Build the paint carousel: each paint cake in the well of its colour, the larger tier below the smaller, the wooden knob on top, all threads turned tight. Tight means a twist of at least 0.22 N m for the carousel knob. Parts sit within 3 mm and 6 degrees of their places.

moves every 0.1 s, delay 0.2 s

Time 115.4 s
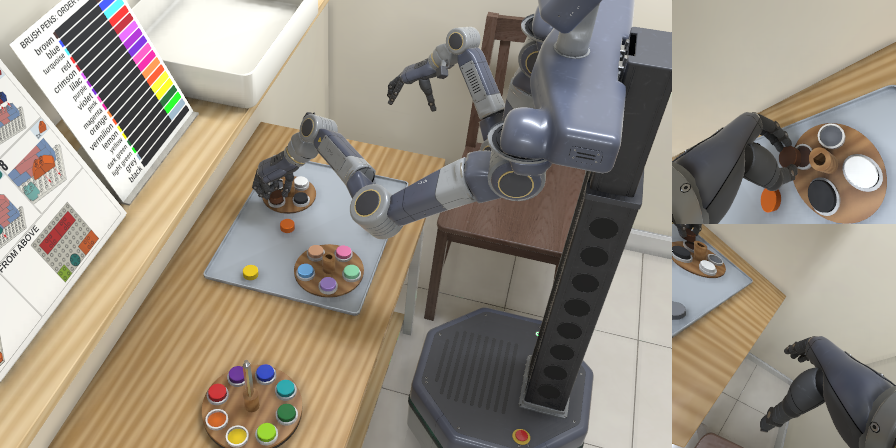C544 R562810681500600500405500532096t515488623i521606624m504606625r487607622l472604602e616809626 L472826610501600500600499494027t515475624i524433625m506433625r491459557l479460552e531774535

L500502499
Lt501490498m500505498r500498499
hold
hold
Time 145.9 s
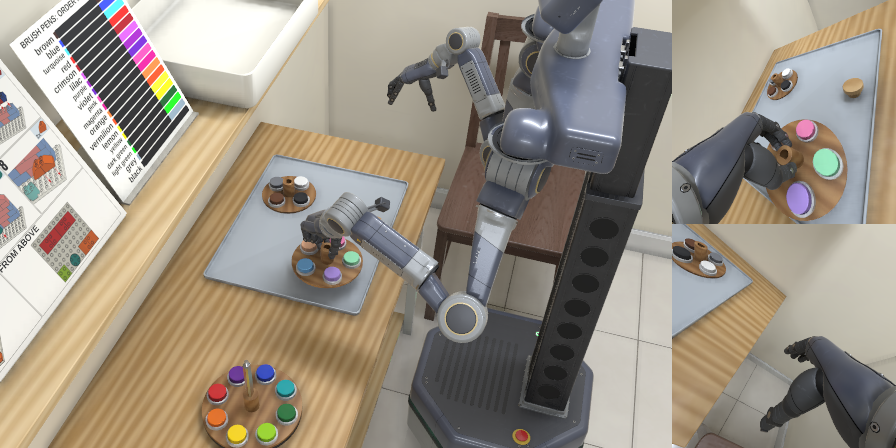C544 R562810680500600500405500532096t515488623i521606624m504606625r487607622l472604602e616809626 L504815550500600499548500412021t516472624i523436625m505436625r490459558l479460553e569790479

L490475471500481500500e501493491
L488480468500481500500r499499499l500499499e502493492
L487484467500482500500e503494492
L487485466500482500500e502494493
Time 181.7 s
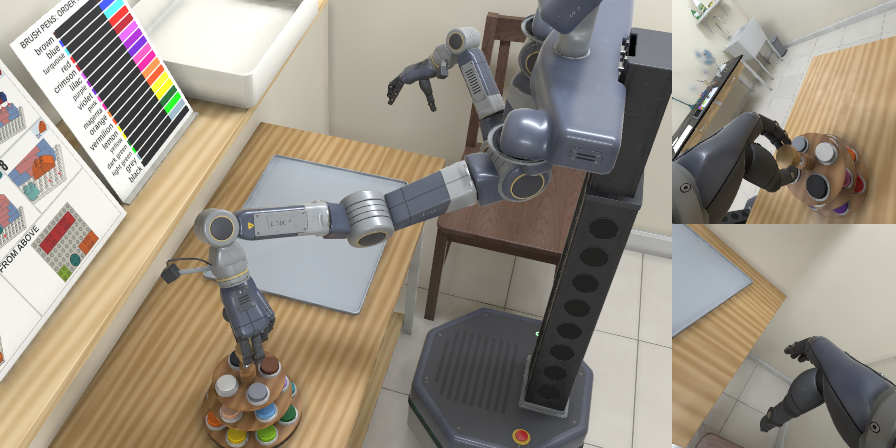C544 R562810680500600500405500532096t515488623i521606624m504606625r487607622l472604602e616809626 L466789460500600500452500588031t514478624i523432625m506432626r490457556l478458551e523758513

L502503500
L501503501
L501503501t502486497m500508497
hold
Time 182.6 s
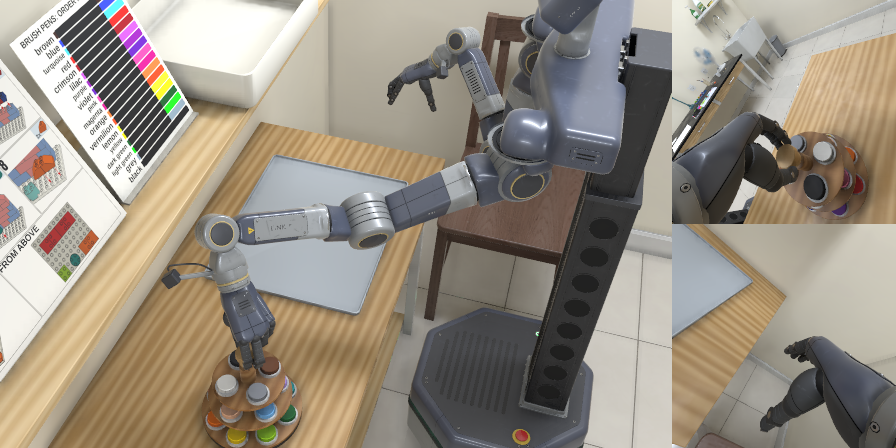C544 R562810680500600500405500532096t515488623i521606624m504606625r487607622l472604602e616809626 L466791460500600500452500588031t515478624i523432625m506432626r490457556l478458551e523759513

L501501501499503500500
L501500500499517500500e506520512
L502500500500531500500
L502499500500540500500
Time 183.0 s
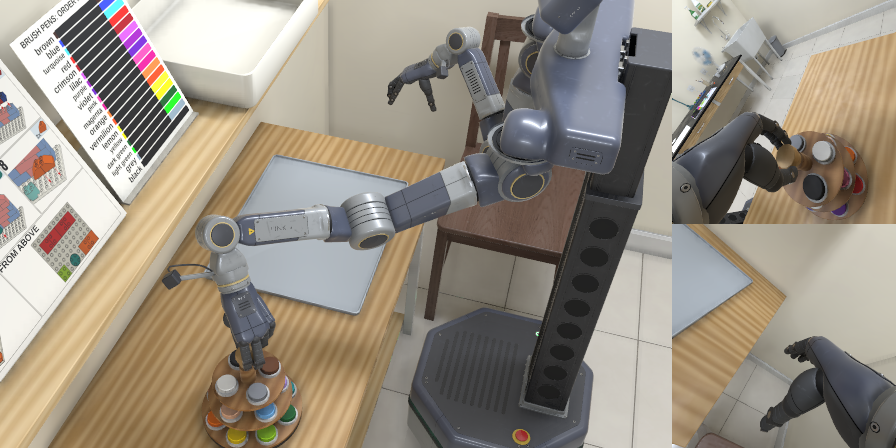C544 R562810680500600500405500532096t515488623i521606624m504606625r487607622l472604602e616809626 L466792460500600500454500589031t515478624i523432625m506432626r490457556l478458551e524760514

L501499500500545500500
L501499500500547500500t499486497m500506498
L501499500500548500500
L501499500500549500500
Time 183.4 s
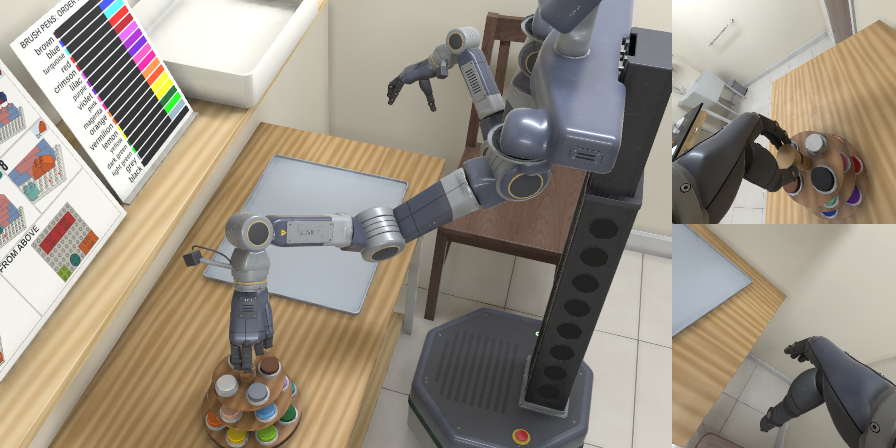C544 R562810680500600500405500532096t515488623i521606624m504606625r487607622l472604602e616809626 L466792460500600500509500600031t516478624i523432625m506432625r490457556l478458551e531776519

L501499500500549500500
L501499500500548500500
L501499500500548500500
L501499500500549500500t498486497
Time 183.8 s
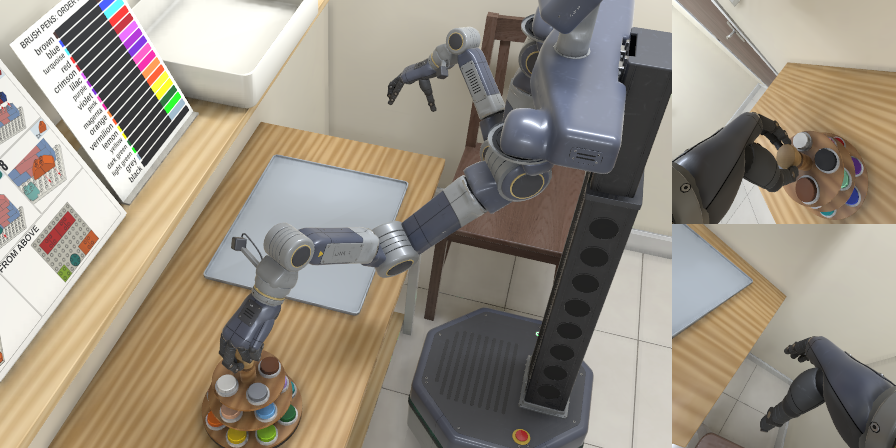C544 R562810680500600500405500532096t515488623i521606624m504606625r487607622l472604602e616809626 L465792460500600500574500568031t516478624i523432625m506432625r490457556l478458551e537783516

L501499500501549500500
L501499500501549500500
L501499500501549500500
L502499500501547500500
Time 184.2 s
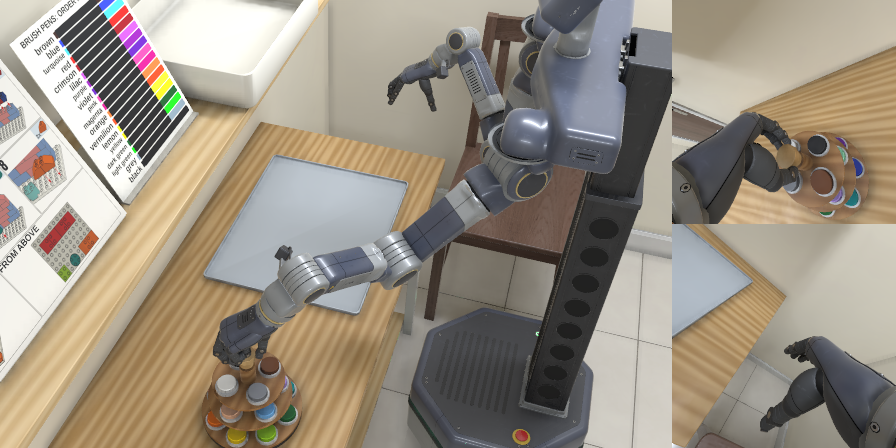C544 R562810680500600500405500532096t515488623i521606624m504606625r487607622l472604602e616809626 L465793460501600499600499501031t516478624i523432625m506432625r490457556l478458551e536779505

L501499500501543500500
L502499500500537500500
L502499500500522500500t497486497
hold
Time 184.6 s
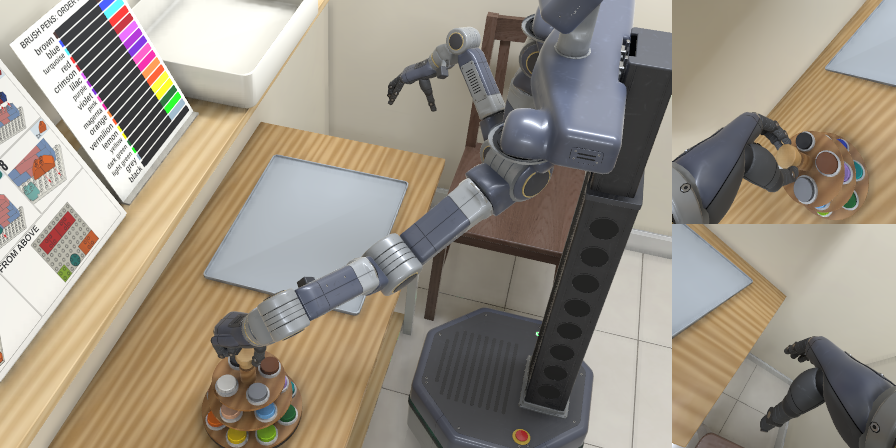C544 R562810680500600500405500532096t515488623i521606624m504606625r487607622l472604602e616809626 L465793460500600500572500431031t516478624i523432625m506432625r490457556l478458551e533761488

hold
hold
L501499499500499499500t499493499i500503500m500504499
L501499499500495499500t501500500i500501500m500501500
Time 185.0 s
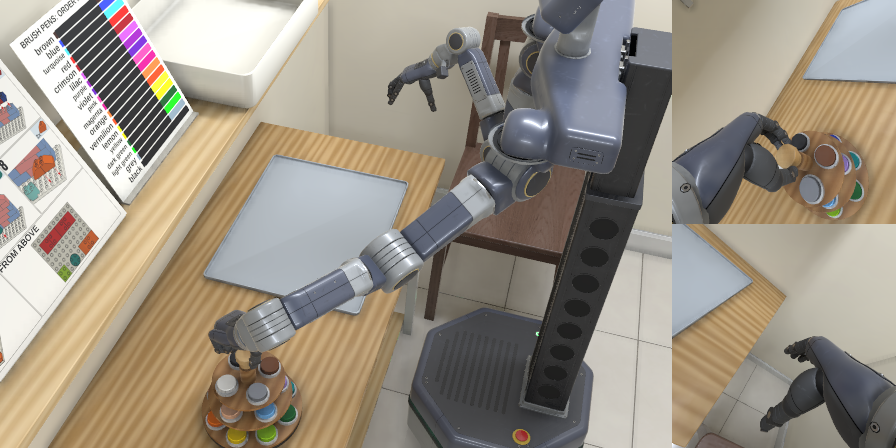C544 R562810680500600500405500532096t515488623i521606624m504606625r487607622l472604602e616809626 L465793460499600500563500422031t515478624i523432625m506432626r490457556l478458551e533759487

L501499500500481500500t500502500i500499500m500499500
L502499500500468500500t500503500i499497500m500497500e500533526
L503499501500460499500t500503500i499496500m500496500
L503497501500455499500t500504500i500495500m500494500r500501502l500501501
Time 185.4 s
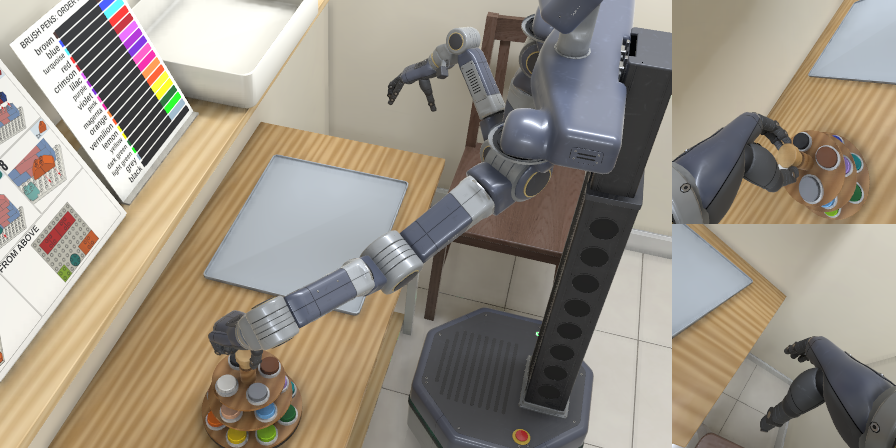C544 R562810680500600500405500532096t515488623i521606624m504606625r487607622l472604602e616809626 L465793460499600499572500431033t515479625i524430626m506431626r490457556l478458551e534764489

L502496501500453500500t500501500r501504504l500500503
L502496501500453500500r500501505l500501503
L502498501500453500500r500501503l501502506
L501498501500452500500r500499505
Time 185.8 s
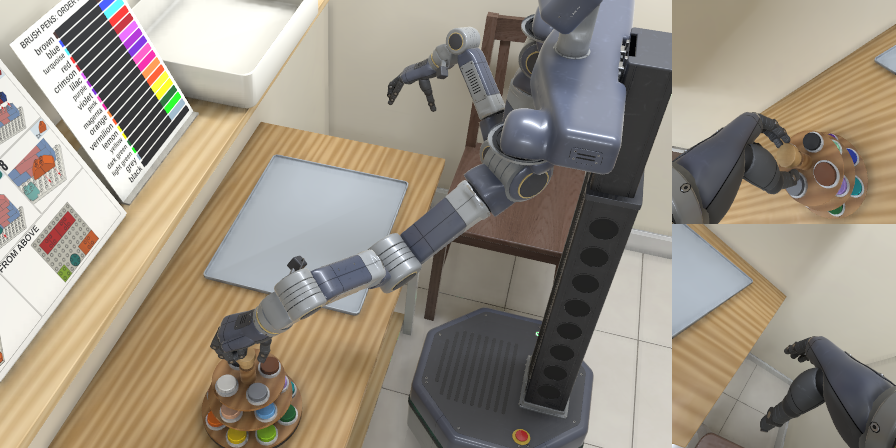C544 R562810680500600500405500532096t515488623i521606624m504606625r487607622l472604602e616809626 L466792460500600500600500490043t515483624i523425626m507425626r490459558l478459552e536778503

L500498500500452500500l500500503
L500499500499452500500l500500502
L501500501499452500500r500500502
L501499501500452500500
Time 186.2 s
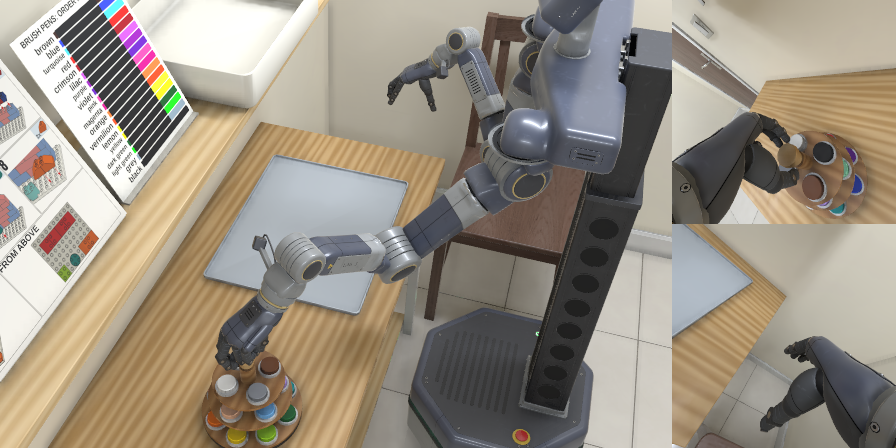C544 R562810680500600500405500532096t515488623i521606624m504606625r487607622l472604602e616809626 L466792460500600500575500566043t515482624i524424626m507424626r490459564l478460558e537783516

L500499500500452499500r500501501l501500501
L500498500500452499500r500501501
L501498500500454500500
L501499500500457500500
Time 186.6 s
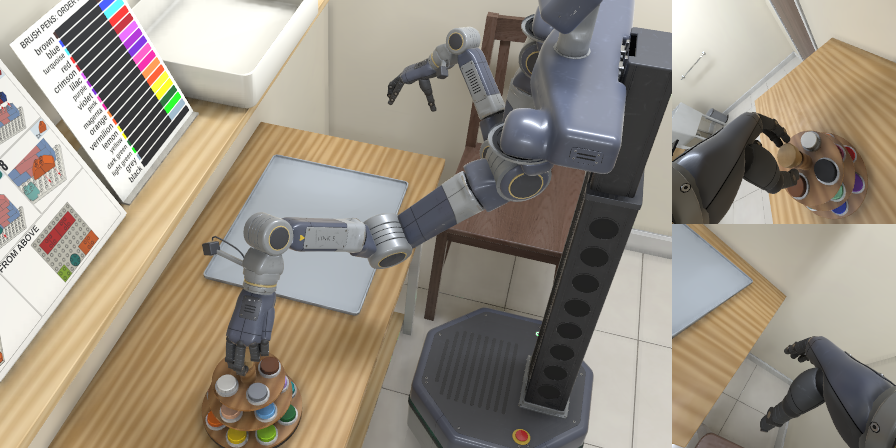C544 R562810680500600500405500532096t515488623i521606624m504606625r487607622l472604602e616809626 L466792460500600500520500598043t515482624i524424626m506424626r490459565l478461559e532778519

L502499500499463500500
L502498500499479500500
hold
hold
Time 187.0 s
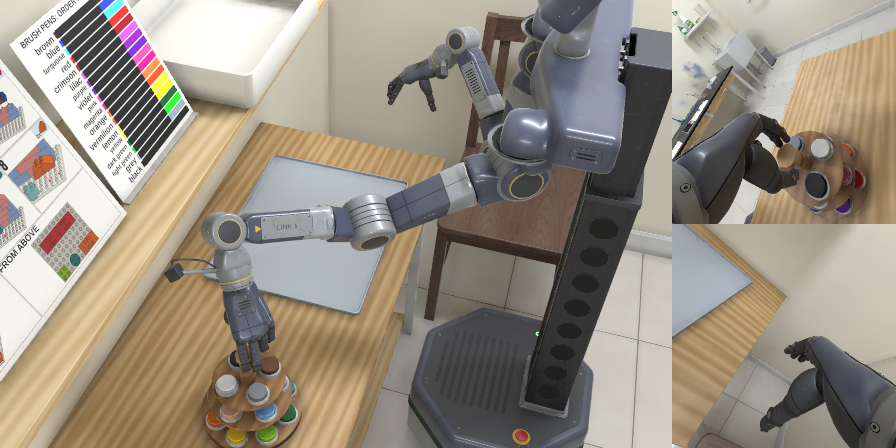C544 R562810680500600500405500532096t515488623i521606624m504606625r487607622l472604602e616809626 L466792460501600499454501589043t515482624i524424626m507424626r490460566l479461560e523759515

hold
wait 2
L501500500
hold
hold
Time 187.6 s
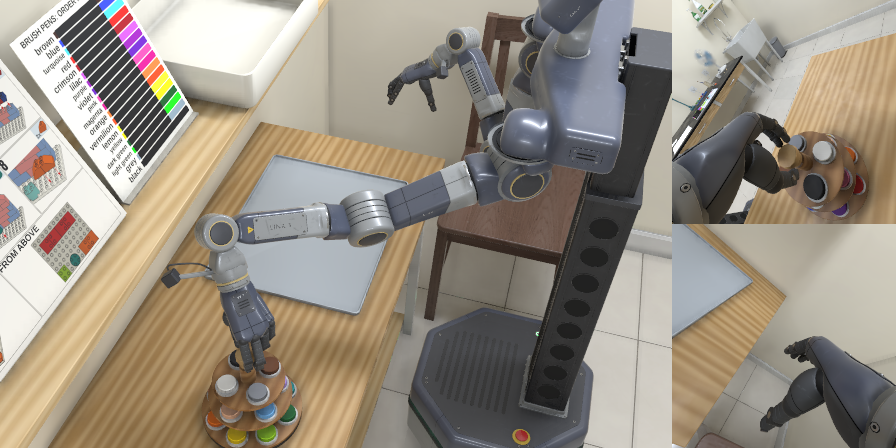C544 R562810680500600500405500532096t515488623i521606624m504606625r487607622l472604602e616809626 L466792460501600499453501588043t515482624i524424626m507424626r490460566l479461560e523759514

Lt500499500i500502500m500502500
Lt500495500i500506500m500506500
hold
Lt500495500i500506500m500506500
Lt500499499i500501499m500502499
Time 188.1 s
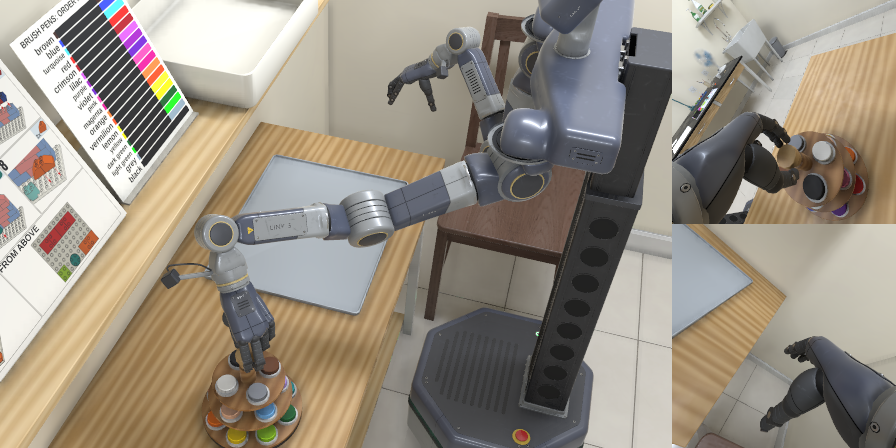C544 R562810680500600500405500532096t515488623i521606624m504606625r487607622l472604602e616809626 L466792460501600500453501588039t515481624i524427626m506427626r490460566l479461560e523759514

Lt500494499i500503499m500503498r500500499l500500499
Lt500489498i499505499m500505498r500500497l500500497
L501499501t501487497m500506498
Lt501487497i499506499m500507498r500500497l501500497
L501499500500510501500r500500497
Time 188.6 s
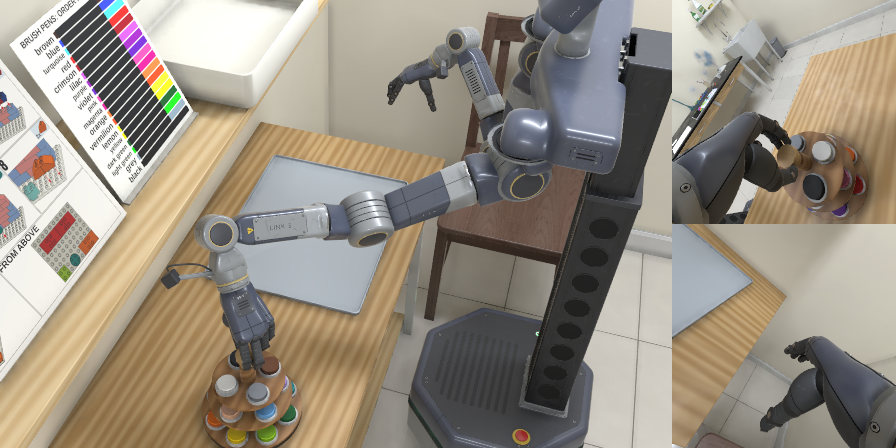C544 R562810680500600500405500532096t515488623i521606624m504606625r487607622l472604602e616809626 L466792460501600500453501588031t515477624i524431625m507431625r490460564l479461558e523759514

L501499500500526501500i499507498r500500497l501499498
L501499501500537500500r500500497l500500498
L501499501500543500500
L501499500500547500500t500489498i500505499m499506499r500499497l500500498
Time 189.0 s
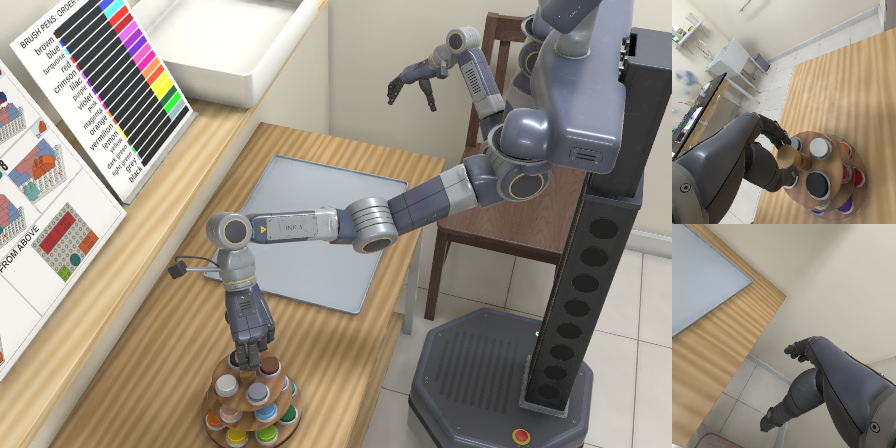C544 R562810680500600500405500532096t515488623i521606624m504606625r487607622l472604602e616809626 L465792460500600500484500599031t516477624i523432625m507431625r490460560l479460555e528770518

L502499500500548500500l500499498
L502499500500548500500t500488497i500506499m500506498l500499498
L502500500500549500500t500487497i499506499r499499498
L502500500500549500500l500499499
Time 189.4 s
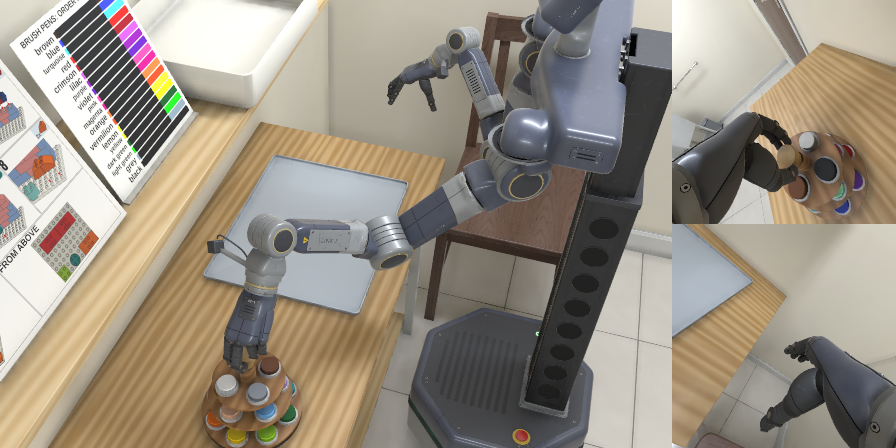C544 R562810680500600500405500532096t515488623i521606624m504606625r487607622l472604602e616809626 L466792460500600500546500589031t516477624i524431625m506431626r490459558l479460552e534780519

L501499500500549500500r499499499
L501499500500548500500
L501499500500548500500
L501499500500549499500
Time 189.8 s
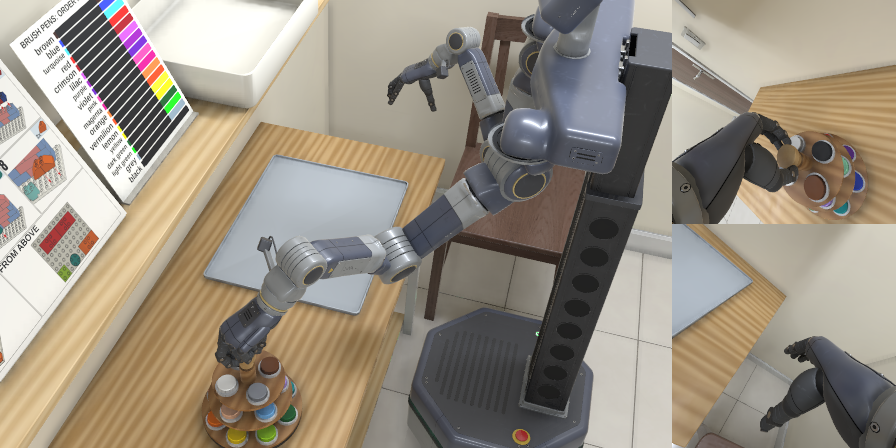C544 R562810680500600500405500532096t515488623i521606624m504606625r487607622l472604602e616809626 L465792460500600500594500534031t516477624i524432625m506431625r490458556l478458551e537783513

L501499499501549499500
L501499499501548500500
L502499500501544500500t497487497r500499499
L502499500500540500500
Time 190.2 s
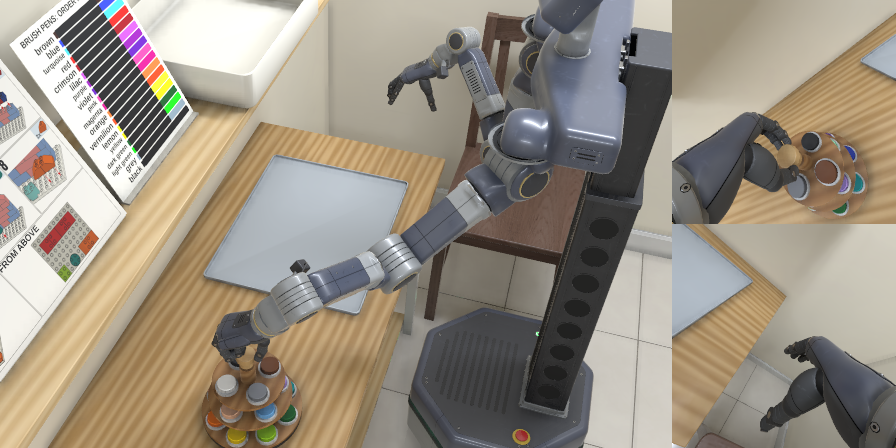C544 R562810680500600500405500532096t515488623i521606624m504606625r487607622l472604602e616809626 L465792460500600499589500454031t517477624i524432625m506431625r490458556l478458551e534771496

L502499500500529500500
L502499500500513500500
hold
L502499499500501499500
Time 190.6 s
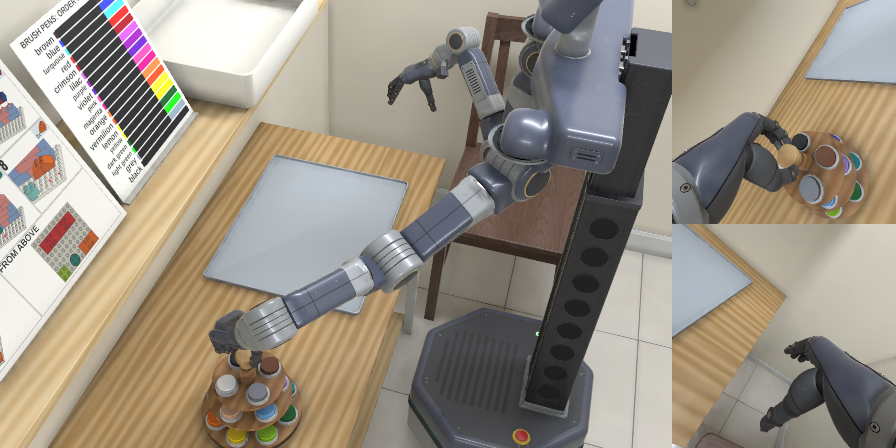C544 R562810680500600500405500532096t515488623i521606624m504606625r487607622l472604602e616809626 L466792460499600500563500422031t516477624i524431625m506431625r490457556l478458551e533760487

hold
hold
hold
L501499500500498499500t499494499i500503499m500503499
